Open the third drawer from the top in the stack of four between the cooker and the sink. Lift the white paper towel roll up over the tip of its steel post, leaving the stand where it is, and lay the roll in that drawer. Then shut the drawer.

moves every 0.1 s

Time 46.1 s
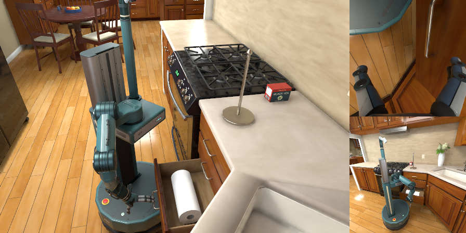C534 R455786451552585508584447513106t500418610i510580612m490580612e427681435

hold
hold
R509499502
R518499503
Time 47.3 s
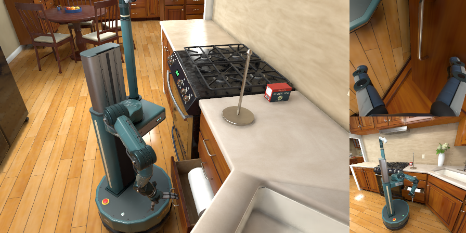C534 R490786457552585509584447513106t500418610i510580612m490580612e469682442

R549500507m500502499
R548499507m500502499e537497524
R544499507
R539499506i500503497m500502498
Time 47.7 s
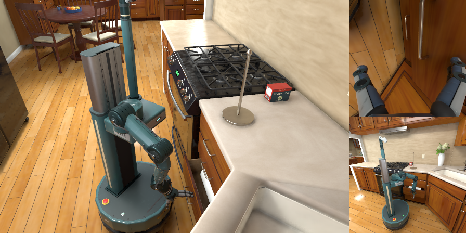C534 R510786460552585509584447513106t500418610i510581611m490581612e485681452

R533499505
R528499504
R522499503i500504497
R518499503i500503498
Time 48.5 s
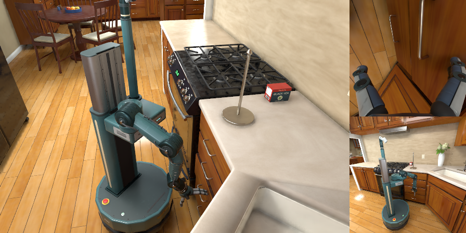C534 R528786463552585509584447513106t500418610i510580612m490581611e496680459

R507499501i500502498
R506500501m500501499
R506500501i500503497
R506500501i500503498
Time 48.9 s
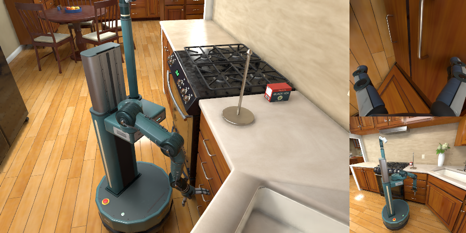C534 R531786464553585509584447513106t500418610i510580612m490580612e497681460

Rm500501499
Ri500505497m500502499
R503500500
hold
R502499500i500506496m500503498
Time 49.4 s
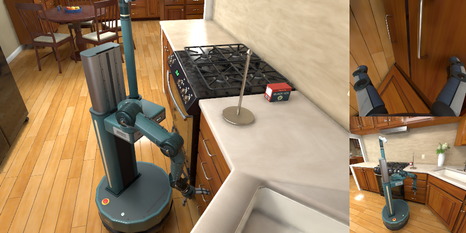C534 R531786464553584509583446513106t500418610i510579613m490579612e497681460

R496495499
R488489498i500507495
R476483496499500502500i500505496
R468478495i500499501m500499500
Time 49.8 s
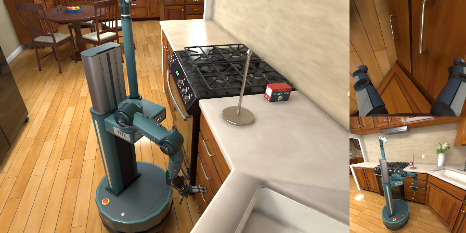C534 R524780462552585508584447514106t500418610i510584609m490582611e496676458

R465476495500500501500i500497502
R466477495
R473482496
R482488498m500502499
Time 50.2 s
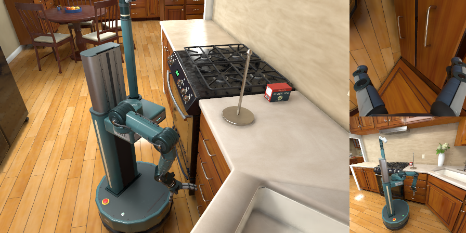C534 R511771460551585508584448514106t500418610i510582611m490579612e490667452

R490494499
hold
hold
hold
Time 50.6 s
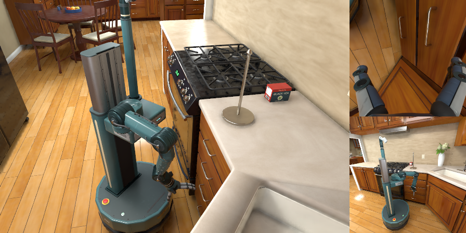C534 R510771460551585508584448514106t500418610i510581611m490581611e489665451

hold
hold
hold
hold
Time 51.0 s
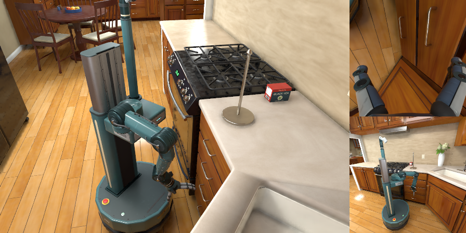C534 R510771460551585508584448514106t500418610i510581611m490581611e489665451

hold
hold
hold
hold
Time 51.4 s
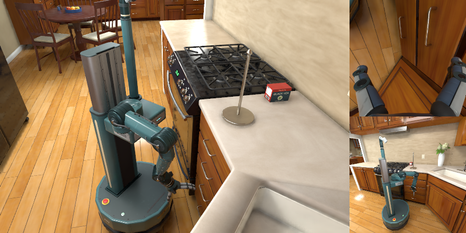C534 R510771460551585508584448514106t500418610i510581611m490581611e489665451

done
